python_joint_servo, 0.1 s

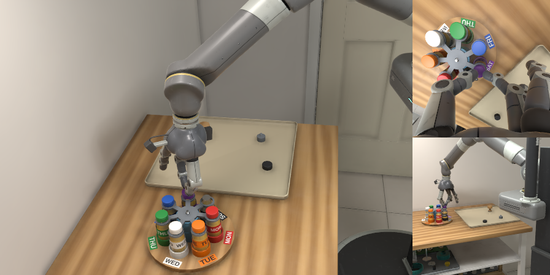R joints -18 54 -6 73 -6 56 63, 739 181 125, 9 5 -99, 36 -93 -2, 8, tips 0 -19 175, 30 102 173, 0 13 176, -30 103 172. Torso joints 881. Camera 649 1055 864, 3 -82 -57, -100 2 -8
arm.servo_j([-0.310, 0.940, -0.103, 1.273, -0.106, 0.975, 1.096])
arm.gripper.move(0.008)
arm.move_thumb(0.000, -0.019, 0.175)
arm.move_index(0.030, 0.102, 0.173)
arm.move_middle(0.000, 0.013, 0.176)
arm.move_ring(-0.030, 0.103, 0.172)
torso.move(0.881)

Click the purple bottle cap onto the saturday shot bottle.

arm.servo_j([-0.313, 0.924, -0.108, 1.276, -0.113, 0.991, 1.093])
arm.gripper.move(0.041)
arm.move_thumb(0.000, -0.035, 0.176)
arm.move_index(0.030, 0.122, 0.159)
arm.move_middle(0.000, 0.032, 0.178)
arm.move_ring(-0.030, 0.124, 0.157)
